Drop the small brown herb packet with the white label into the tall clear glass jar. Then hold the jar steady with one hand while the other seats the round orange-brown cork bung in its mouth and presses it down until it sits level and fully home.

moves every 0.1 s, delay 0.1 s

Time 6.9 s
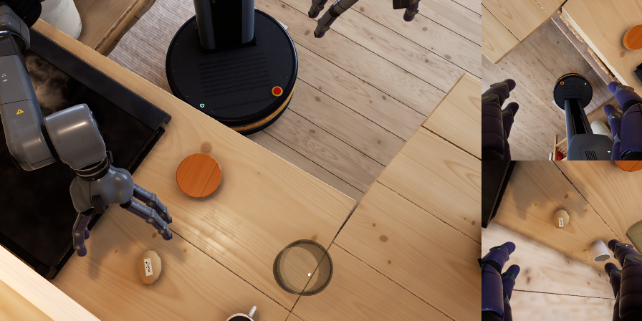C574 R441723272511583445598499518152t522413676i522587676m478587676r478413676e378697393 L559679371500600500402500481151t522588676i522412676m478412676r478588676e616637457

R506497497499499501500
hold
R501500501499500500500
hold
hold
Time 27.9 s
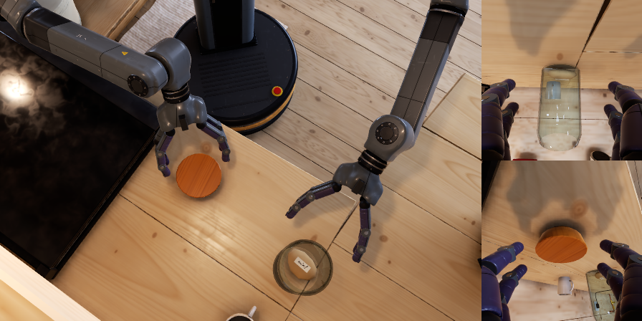C574 R472756323513582444597500524128t522427676i522574676m478574676r478426676e367702405 L549753277451550429582500443151t522588676i522412676m478412676r478588676e617691420

R501504496t501507501i500490502m500490502r500510502 L494503493t500495500i500505500m500505500r500495500
R502509492t500503500i500497500m500497500r500503500 L488506486t500495500i500505500m500505500r500495500
R503515487500501500500t500506500i500489501m500490501r500510501 L482509476t500497500i500504500m500504500r500495500
R503519485t500514500i500478500m500478500r500522500 L477510469t500497500i500505500m500505500r500495500
R503518487t500499500i500499500m500499500r500501500 L476509468t500497500i500504500m500504500r500496500
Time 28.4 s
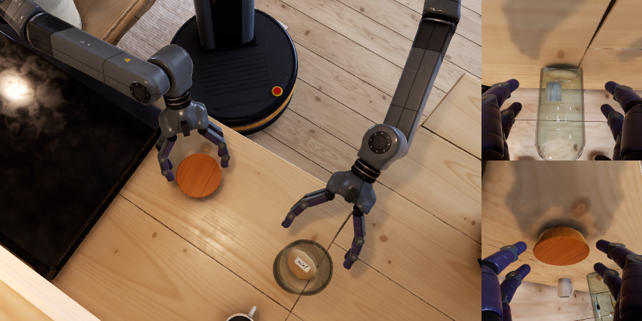C574 R473760318513582444597500523110t522435677i522563677m478564677r478436677e370704402 L543756269450550429582500443142t522581676i522420676m478420676r478580676e608695411

R502513491t500493499i500511499m500511499r500489499 L479505471t500497500i500504500m500504500r500496500
R501513494t500490499i500517499m500517499r500484499 L485501479t500497500i500504500m500504500r500496500
R501510494t500496499i500508499 L491500486t500497500i500504500m500504500r500496500
R501505497t500499500m500502499r500497499 L496499493t500497500i500504500m500504500r500496500
R501501500 L499499498t500497500i500504500m500504500r500496500
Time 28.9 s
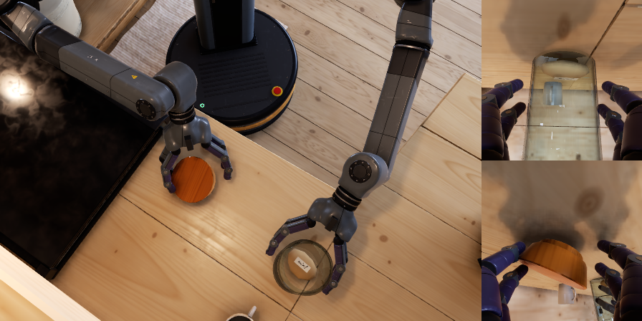C574 R474767314512582444597501523121t522430676i522570676m478571676r478427676e372706400 L534758257450550429582500443130t522576676i522427676m478427676r478573676e596699403

Ri500499500r500501500 Lt500497500i500504500m500504500r500496500
Rr500503501 Lt500496500i500504500m500504500r500496500
Lt500496500i500504500m500504500r500496500
Rr500504501 Lt500497500i500504500m500504500r500496500
Rr500504501 Lt500497500i500504500m500504500r500496500
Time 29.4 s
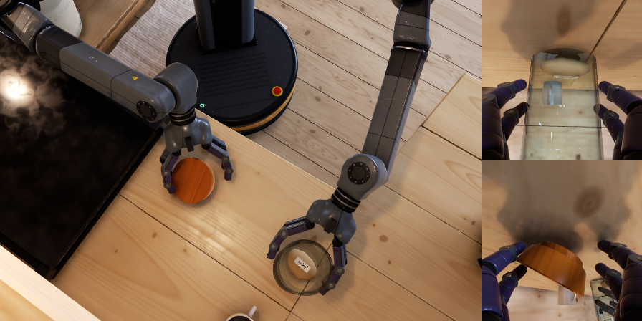C574 R474767314513582444597500523121t522430676i522570676m478570676r478427675e372706401 L534758257451550429582500443118t522570676i522433676m478433676r478567676e596699403

Rr500505501 Lt500497500i500504500m500504500r500495500
Rr500505501 Lt500496500i500504500m500504500r500501500
Rr500506501 Lt500496500i500505500m500505500r500501500
Lt500496500i500505500m500505500
Lt500501500i500500499m500505500
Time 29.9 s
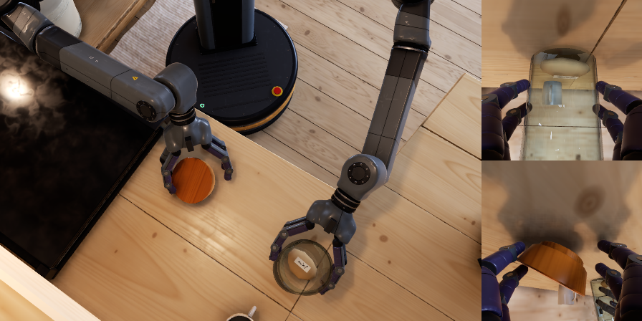C574 R474767314513582444597501523121t522430676i522570676m478570676r478429676e372706401 L534758257451550429582500443108t522565676i522438676m478439676r478567676e596699403

Rr500505500 Lt500499500i500503500m500503500r500497500
Rt500499500i500501500m500501500r500503500 Lt500483500i500524499m500523499r500475500
R500499501t500491500i500509500m500509500r500494501 Lt500469498i500543495m500542494r500455496
R500496502r500491501 Lt500461496i500553490m500553489r500445492
R499494502r500491501
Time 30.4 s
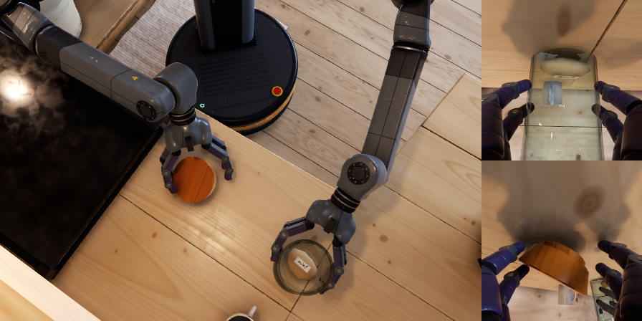C574 R474766314513582444597500523132t522424676i522575676m478575676r478427676e372706401 L534758257451550429582500443103t522563676i522441676m478442676r478564676e596699403

R499492503t500499500r500496500
R499491504
R499491504r500501499
R499492505
R499492505
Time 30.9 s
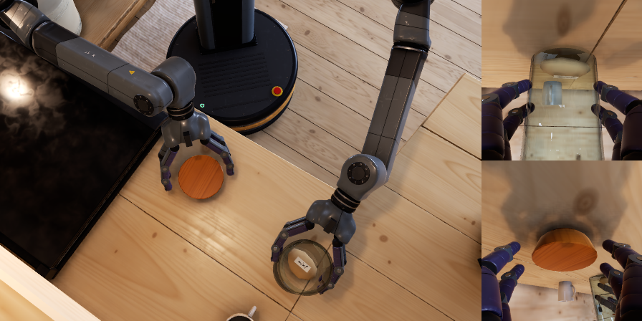C574 R473762316513582444597500523138t522421676i522578676m478578676r478422676e370705402 L534758257451550429582500443102t522563676i522441676m478442676r478564676e596699403

R499494504
hold
hold
hold
R503504497
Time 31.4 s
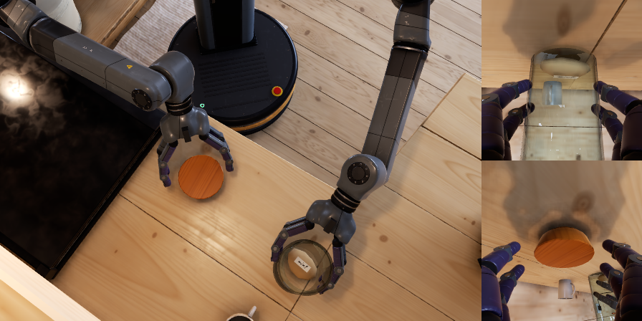C574 R473760317513582444597500523138t522421676i522578676m478578676r478422676e370704402 L534758257451550429582500443102t522563676i522441676m478442676r478564676e596699403

R506509494
R506512492
R504511492
R502509494
R501507496
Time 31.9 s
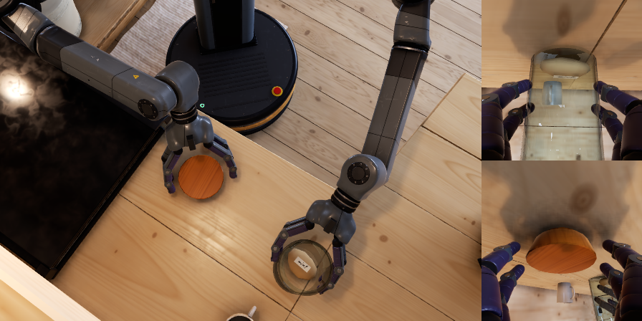C574 R475766313513582444597500523138t522421676i522578676m478578676r478422676e373707400 L534758257451550429582500443102t522563676i522441676m478442676r478564676e596699403

R501504498
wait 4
Rt500504500i500496500m500495500r500505500
R500499501t500505500
Ri500496500m500495500r500505500
Rt500502500i500496500m500495500r500505500
